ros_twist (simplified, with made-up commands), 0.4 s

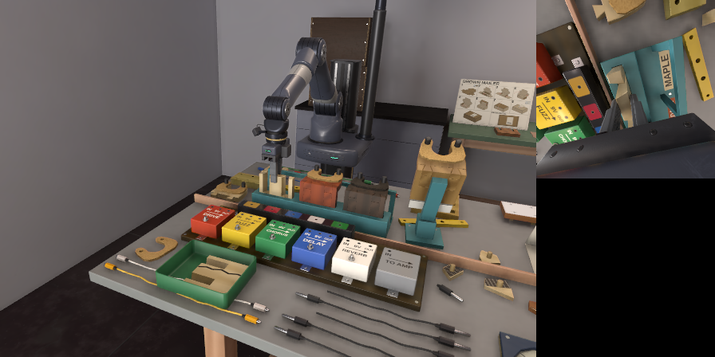R 650 45 127, -1 1 -100, -100 -3 1, 20. Base. Camera 1633 533 578, -82 -43 -38, -47 88 1

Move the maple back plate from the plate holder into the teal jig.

twist: {linear: {x: 0.000, y: -0.001, z: -0.006}, angular: {x: -0.01, y: -0.02, z: 0.00}}
gripper: {position: 0.035}
cmd_vel: {linear: {x: 0.000, y: 0.000}, angular: {z: 0.000}}
